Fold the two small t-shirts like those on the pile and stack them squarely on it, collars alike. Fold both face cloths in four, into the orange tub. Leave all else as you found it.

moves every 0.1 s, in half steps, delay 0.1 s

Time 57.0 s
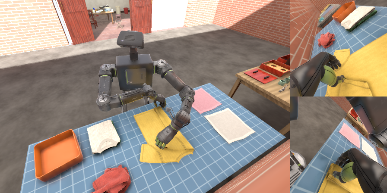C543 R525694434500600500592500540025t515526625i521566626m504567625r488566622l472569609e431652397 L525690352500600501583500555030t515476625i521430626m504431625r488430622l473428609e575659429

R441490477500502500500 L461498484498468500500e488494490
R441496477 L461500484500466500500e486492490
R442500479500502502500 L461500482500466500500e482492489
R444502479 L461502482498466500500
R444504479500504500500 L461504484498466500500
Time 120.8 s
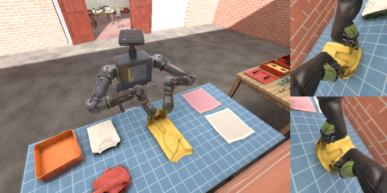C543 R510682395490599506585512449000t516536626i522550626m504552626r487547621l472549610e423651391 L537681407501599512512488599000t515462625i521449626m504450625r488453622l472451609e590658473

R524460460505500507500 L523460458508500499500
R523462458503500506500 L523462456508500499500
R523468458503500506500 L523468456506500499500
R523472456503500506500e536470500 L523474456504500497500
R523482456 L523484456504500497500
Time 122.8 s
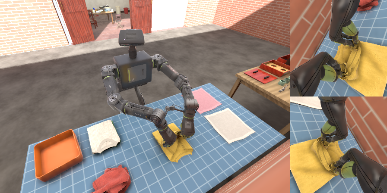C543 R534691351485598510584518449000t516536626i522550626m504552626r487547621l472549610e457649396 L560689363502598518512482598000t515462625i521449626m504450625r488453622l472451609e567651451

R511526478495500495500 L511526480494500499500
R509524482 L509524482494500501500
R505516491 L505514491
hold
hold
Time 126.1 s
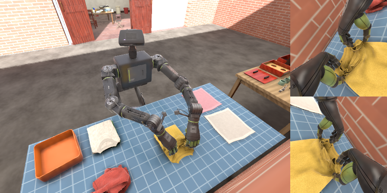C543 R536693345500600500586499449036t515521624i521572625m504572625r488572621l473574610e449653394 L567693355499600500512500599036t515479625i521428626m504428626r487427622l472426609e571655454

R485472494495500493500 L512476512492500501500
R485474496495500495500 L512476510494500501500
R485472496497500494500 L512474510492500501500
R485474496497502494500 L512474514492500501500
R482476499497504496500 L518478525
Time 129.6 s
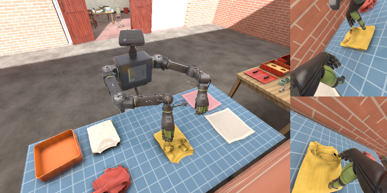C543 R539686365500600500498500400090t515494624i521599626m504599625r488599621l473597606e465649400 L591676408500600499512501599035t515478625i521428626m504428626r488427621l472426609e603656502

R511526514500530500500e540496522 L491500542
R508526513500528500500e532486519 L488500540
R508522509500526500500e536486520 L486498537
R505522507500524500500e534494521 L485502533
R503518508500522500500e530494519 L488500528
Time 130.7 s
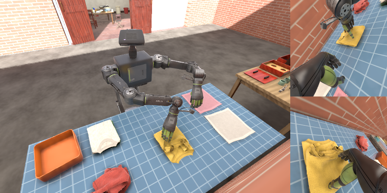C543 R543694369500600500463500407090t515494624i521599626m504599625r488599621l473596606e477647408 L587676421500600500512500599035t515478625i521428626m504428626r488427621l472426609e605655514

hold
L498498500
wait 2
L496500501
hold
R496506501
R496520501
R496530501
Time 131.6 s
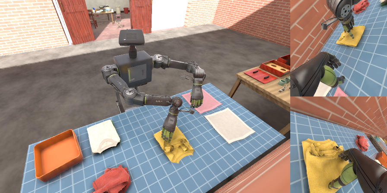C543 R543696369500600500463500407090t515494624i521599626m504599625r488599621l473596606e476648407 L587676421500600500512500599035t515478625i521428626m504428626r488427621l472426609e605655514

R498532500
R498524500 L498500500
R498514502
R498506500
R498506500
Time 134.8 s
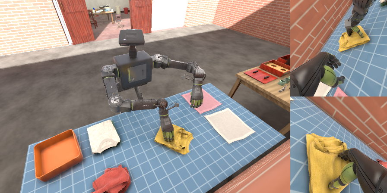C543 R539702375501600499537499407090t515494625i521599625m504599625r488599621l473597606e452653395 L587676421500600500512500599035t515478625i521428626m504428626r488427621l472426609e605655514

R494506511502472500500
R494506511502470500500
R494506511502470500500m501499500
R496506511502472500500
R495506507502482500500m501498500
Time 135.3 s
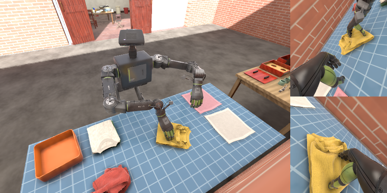C543 R538702377501600500559499419090t515494625i521599625m504600625r488599621l473597606e446654394 L587676421500600500512500599035t515478625i521428626m504428626r488427621l472426609e605655514

R497506505i501500500
hold
Rt498499499m500498500l499503499
hold
hold
hold
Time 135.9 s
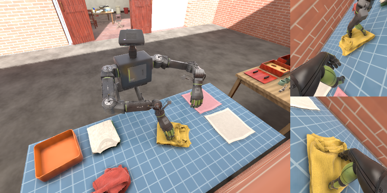C543 R538702377501600500562499421090t514494624i521599625m504599625r488599621l472599605e445654394 L587676421500600500512500599035t515478625i521428626m504428626r488427621l472426609e605655514

hold
Rt500500501
hold
hold
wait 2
Rt500500499i499500500
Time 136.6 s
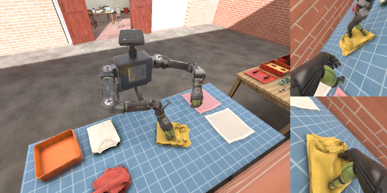C543 R538702377501600500562499421090t515494625i521599625m504599625r488599621l472600605e445654394 L587676421500600500512500599035t515478625i521428626m504428626r488427621l472426609e605655514

R496506503500494502500
R495506507500482502500m500498501
R495506509502474500500
R495506509502470500500t500499500
R493506509502470500500i501500500m501499501
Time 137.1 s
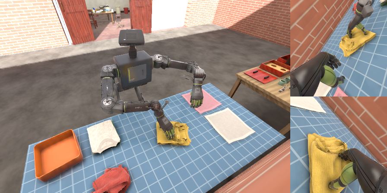C543 R538702379501600500574499432090t515495624i520599625m503599625r488599621l472600605e442654393 L587676421500600500512500599035t515478625i521428626m504428626r488427621l472426609e605655514

R494506511502470500500
R494506511502470502500
R493508509502470502500
R493506509502470500500t499499500i500499500m501498500
R494506511502468500500
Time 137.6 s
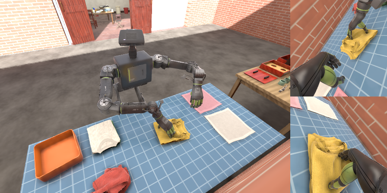C543 R536702381501600500589499454090t515494624i521599625m504599626r488599621l472600605e437655392 L587676421500600500512500599035t515478625i521428626m504428626r488427621l472426609e605655514

R494508511500468502500
R495506509500470502500t499500500
R493506509502470502500
R494506511502470502500
R494506511502470502500m501500500
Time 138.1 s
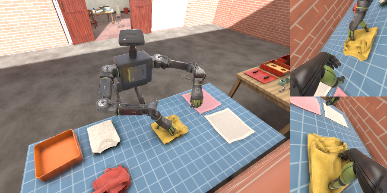C543 R535702383501600500598499481090t515494624i521599625m504599625r488599621l472600605e436656392 L587676421500600500512500599035t515478625i521428626m504428626r488427621l472426609e605655514

R493508509502470500500i501501501
R493506509502468500500
R493506509500470502500t499500500
R494506511500470502500i500499500
R494506511500470502500i500501499
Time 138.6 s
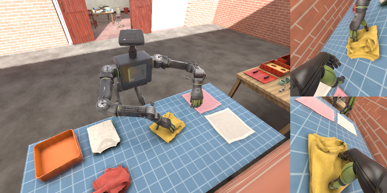C543 R534702385501600501600499508090t515494625i522599626m504599625r488599621l472600605e436657393 L587676421500600500512500599035t515478625i521428626m504428626r488427621l472426609e605655514

R493506509500468502500t500503500i499502499m500498500r500496500l500497502
R493506509502468500500t500508501i499499500m500497500
R493506509502470500500t500509501m500497500r500496500l500497502
R495506509500470502500t500506501r500497500l500499501
R496506511500470502500t500502500
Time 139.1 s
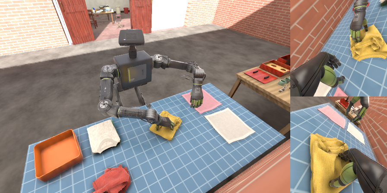C543 R533702387501600501594499535082t516501625i520599626m504597625r488595621l472596607e439659393 L587675421500600500512500599035t515478625i521428626m504428626r488427621l472426609e605655514

R494506511500468502500l500499501
R493506509500468500500t499499500i501500500
R495506509500470500500r500499500
R493506509500470502500t499499500
R493506509500470502500
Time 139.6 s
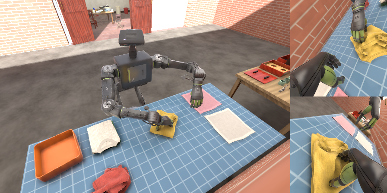C543 R532702389500600502581499559083t516499625i521599626m504596625r488593621l472594607e444660394 L587676421500600500512500599035t515478625i521428626m504428626r488427621l472426609e605655514

R493506509500470500500
R493506509500468500500i500501500
R493506509500468502500t499499500
R493506509500470502500
R494506511500470500500
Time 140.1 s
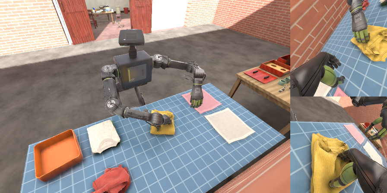C543 R531702391500600502562499579085t516498625i521600626m504596625r488593621l472594607e451659396 L587676421500600500512500599035t515478625i521428626m504428626r488427621l472426609e605655514

R493506509500470500500
R495506509500470500500
R495504509500468502500
R495504507500474502500
R497506505500486500500
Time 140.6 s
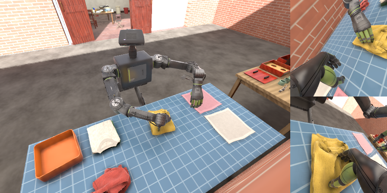C543 R530702393499600502539498592086t516497625i521600626m504596625r488593621l472594607e458658398 L587676421500600500512500599035t515478625i521428626m504428626r488427621l472426609e605655514

hold
R496504503
hold
hold
hold
R498484502
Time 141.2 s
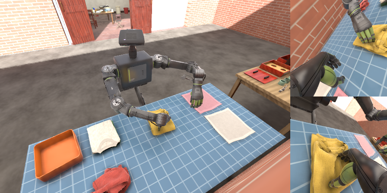C543 R530702393500600502538498593086t515497625i521600626m504596625r488593621l472594607e458658398 L587676421500600500512500599035t515478625i521428626m504428626r488427621l472426609e605655514

R498464502t500508500i500496500m500498500
R498460500t500520500i500490501m500495500
R498468500t501530499i500485502m500492500l500499500
R496478501500502500500t501530497i500484501m500490500r500497500l500497501
R496486499500504500500t500497499i500497498m500491500r500488500l500490502
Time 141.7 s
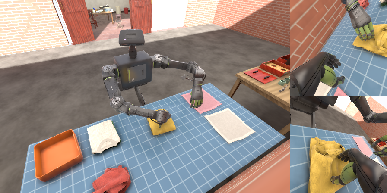C543 R530694393500600502538498593052t516521625i521587627m504589625r488593621l472593607e457654397 L587676421500600500512500599035t515478625i521428626m504428626r488427621l472426609e605655514

R496492499t499491500i500501498m500489500r500487500l500490502
R498498500i500498498m500495500r500489500l500492501
Ri500496500m500495500l500495500
Ri500495500l500496500
R496500501500502500500t500503499m500499500 L498500498t500506500i500495500m500495500r500495500l500494500
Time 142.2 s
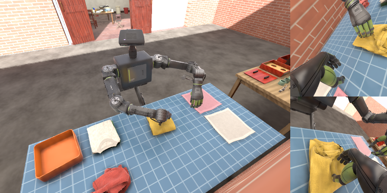C543 R530693393499600502539498592047t515517624i521581625m504578625r488578621l472581609e457654397 L587676421500600500512500599035t515478625i521428626m504428626r488427621l472426609e605655514

R493494497500510500500t501509499i500496500m500498500 L496502490500502500500
R489490494500518500500t500498500i500498500m500500501 L495506481
R488488492498522498500 L494506475500504500500
R487490492498524498500m500501500 L493506473
R487488492500524500500t500498500 L491508473500504500500
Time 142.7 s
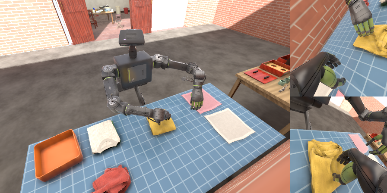C543 R528691391500600501551499586045t515517624i521578626m504577626r488578621l472580609e450654395 L586676416500600500514500599046t515484625i521423626m504423626r487423622l472420609e604656508

R487488492500526500500 L489508473
R487488492498528500500 L489508471500504498500
R487490492498528500500 L487508472
R486490490500530500500 L486508474500502500500
R485490492500532498500 L484508474500502500500
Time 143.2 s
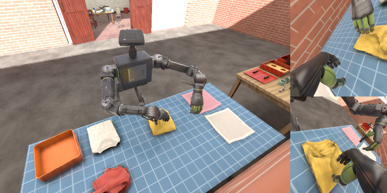C543 R525687389500600500571500570046t515517624i521578626m504577625r488578621l472579609e441655393 L584679408500600500517500599046t515484625i521423626m504423626r487423622l472420609e602658500

R485494492500532498500e458492493 L482508477500504500500
R485496492500532500500e461490494 L478510479
R486496490500534500500e463500498 L475510482
R484500490500534500500e463500498 L473510484
R484500490500534500500e464500500 L469508487
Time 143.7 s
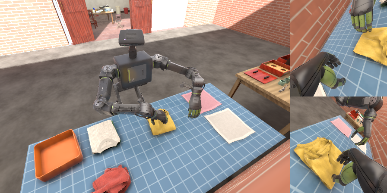C543 R521686386500600500590500544046t515516624i521578626m504577625r488578621l472579609e430654392 L579681402500600500519500598046t515484625i521423626m504423626r487423622l472420609e600659494

R483502493500534500500e464498500 L465508488
R483500493500534500500e464500502 L465508488
R482504491500536500500e466498502 L465510488
R484502490500536500500 L464508488
R485502492500534500500 L464510490
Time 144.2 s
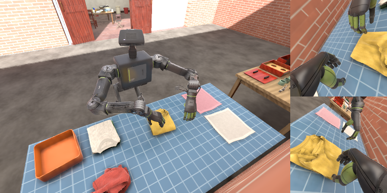C543 R517686383500600500599500513046t515516624i521578626m504577625r488578621l472579609e421653392 L570683398500600500519500598046t515484625i521423626m504423626r487423622l472420609e598661488

R487502494500534500500 L466510489
R489504496500536500500 L466512489
R493504497500534500500 L466512489498500500500
R493504497498532500500 L468512491
R498504498498532500500 L470512491
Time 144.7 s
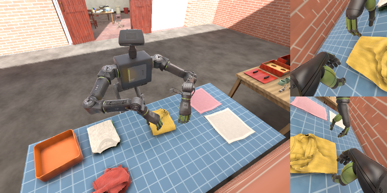C543 R514687381500600500598500480046t515516624i521578626m504577625r488578621l472579609e416652392 L561686395500600500519500598046t515484625i521423626m504423626r487423622l472420609e595663484

R500506500500532500500 L472512490
R502510502500530500500 L472514492
R504514501500530500500 L475516494
R506516501500528500500 L475516494
R506518501500526500500 L477516494
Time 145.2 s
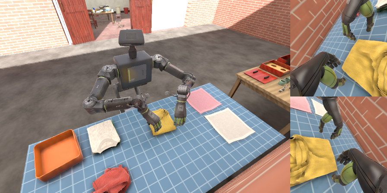C543 R515689381500600500588500453046t515516624i521578626m504577625r488578621l472579609e418653392 L553690392500600500519500598046t515484625i521423626m504423626r487423622l472420609e592665480

R506520501500524500500 L479514493
R507520503500524500500 L479514495
R509520503500524500500 L481514495
R509516503500520500500 L483512497
R504510501 L489508498
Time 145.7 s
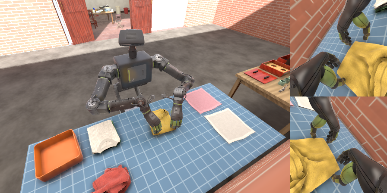C543 R517694381500600500575500434046t515516624i521578626m504577625r488578621l472579609e423656392 L548694390500600500519500598046t515484625i521423626m504423626r487423622l472420609e589667477

R500504502
Re498490498
hold
hold
hold
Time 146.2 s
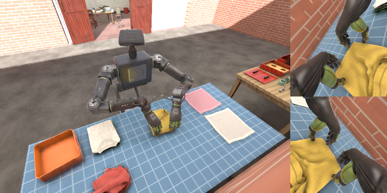C543 R518695381500600500574500432046t515516624i521578626m504577625r488578621l472579609e423655392 L547694390500600500519500598046t515484625i521423626m504423626r487423622l472420609e589668477

hold
L501500504
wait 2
L500502502
R500510500 L500510500
R504524497498502500500 L502524498
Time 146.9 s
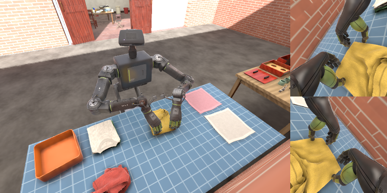C543 R518696381500600500574500432046t515516624i521578626m504577625r488578621l472579609e423655392 L548695390500600500519500598046t515484625i521423626m504423626r487423622l472420609e589668477

R504536497 L502536498
R504538497 L502538498
R504530499 L500530498
R502518500 L500518500
R500512500 L501516504t500499500
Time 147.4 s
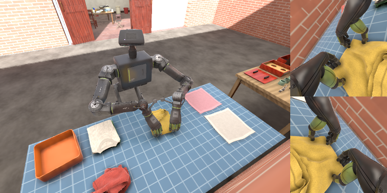C543 R519703380500600499573499432046t515516624i521577625m504577625r488578621l472579609e424659393 L548701389500600499519501598046t515485625i521424625m504423626r487423622l472420609e588671478

Li500498500
L500514502
L500512502i500498500m500500499
hold
R498510502i501501500
hold
Rt501501501 Lt501498500i500498501
Lm500500501
Ri500501501 Li500497501
hold
Rt500504500i500498500m500496500r500497500l501497500 L500512502t501495499i500503500m500503500r500503500l500503500
Rt500506500i500494500m500495500r500496500l501496500 Lt500494500i500506500m500505500r500505500l500504500
Rm500495500r500495500l500496500 Lm500505500r500505500l500504500
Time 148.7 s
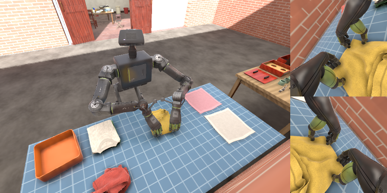C543 R519703380500600499573499432043t515517625i521576625m504575625r488576621l472578609e424659393 L548701389500600499519501598044t515482624i521424626m504423625r488424622l472422609e588671478

Rt500506499i500495500m500495500r500496500l500496500 Li500506500m500505500r500505500l500504500
Rt500506499i500494500m500495500r500496500l500496500 Lt500495500i500506500m500505500r500505500l500505500
R498510500t500506500i500494500m500495500r500496500l500496500 Li500507500m500506500r500505500l500505500
Ri500494500m500495500r500496500l500495500 Lt500494500i500507500m500506500r500505500l500505500
Rt500505500i500493500m500495500r500496500l500495500 L501510504t500494500i500508500m500506500r500505500l500505500
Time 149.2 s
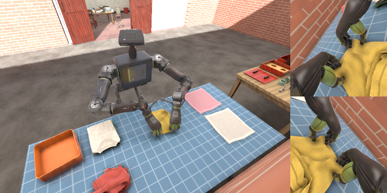C543 R519703380501600499573499432031t515523625i521570626m504568625r488570621l472571609e424659393 L548701389500600499519501598034t515479625i521431626m504430626r488432622l472429609e588671478

Rt500507500i500493500m500494500r500496500l500495500 Lt500494499i500508499m500506499r500505500l500505500
Rt500508499i500492499m500494499r500496500l500495500 Lt500493499i500509499m500506499r500505500l500506500
Rt500507499i500491499m500494499r500496500l500494500 L502512502t500493499i500508499m500506499r500505500l500506500
Rt500507499i500492499m500494499r500496500l500494500 Li500503499m500505500r500505500l500506500
Ri500497499m500495500r500496500l500494500 Lt500494500i500501499m500505500r500505500l500506500
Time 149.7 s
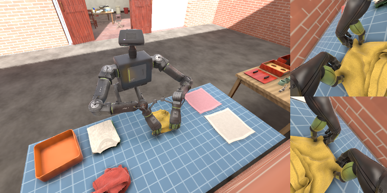C543 R519703380501600499573499432018t515528625i521562626m504561625r488563621l472563609e424659393 L548701389500600499519501598021t515474625i521438626m504437625r487440622l472438609e588671478

Rt500506500m500495500r500496500l500494500 Lt500494500m500506500r500505500l500506500
Rt500506500m500495500r500496500l500494500 Lt500499500m500507500r500505500l500506500
Rt500507500m500494500r500496500l500494500 Lt500499499m500505499r500506500l500506500
Rt500502499i499499500m500493499r500496500l501494500 Lt501486496i500506498m501505497r500501500l500499500
Rm500492499r500496500l501495500 Lt502474492i499512496m501507496l500498500
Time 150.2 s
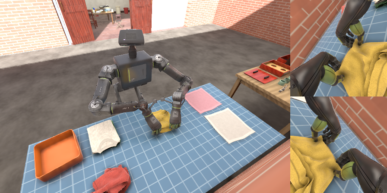C543 R519703380501600499573499432012t515532626i521562625m503556627r488557621l472553610e424659393 L548701389500600499519501598019t515474625i521438625m504441627r487447622l472447610e588671478

Rt501514496i499495498m501495497r500495500l501501500 Lt503465486i499517494m501510495
Rt502526491i500489496m501493495 Lt502472488
Rt504535485i500484494m501491494 Lt502476489m500509496
Rt503531486m501490495 Lt502476489r500501500
L503512504i499515494m500510496l500501500
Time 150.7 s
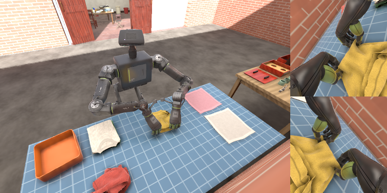C543 R519703380501600499573499432004t516539623i522559625m503556626r488552621l473553610e424659393 L548701389500600499519501598005t517461622i521441625m504442625r487446622l472444610e588671478

Lt502475489i499516494
R498510502i498485494
Lr500501500l500501500
Lm501511495
R496512501 Lt502475488i499517494r500502499
L503512504
hold
Lt502474488l500501500
R498510500
hold
L503510504
hold
L503512504
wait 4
R497498496 L504498499
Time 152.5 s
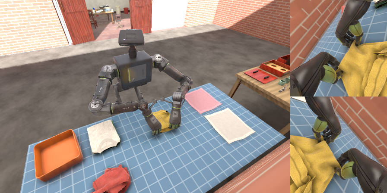C543 R519703380501600499573499432004t516539624i521560625m504556626r488552621l473553610e424659393 L547701389500600499519501598005t516461623i520441625m504442626r487448622l472447610e588671478

R499484492502498502500 L505486495504498497500
R500474488 L505474491m501511496
R502466488500498502500m500488494 L502466489502496500500
R502460486 L500460488r500502500
R502458486500498500500r500499500 L502460488t502473487i500518493m500511495l500501500
